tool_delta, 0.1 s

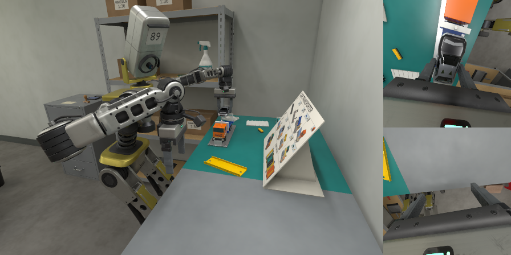R -61 325 575, 0 100 0, -23 0 -97, 110. L 169 355 1152, 0 100 0, -95 0 33, 53. Base. Camera 1294, -2 37 93, 100 4 0

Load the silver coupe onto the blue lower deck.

R500500500 L500501509500500500490 B500500500
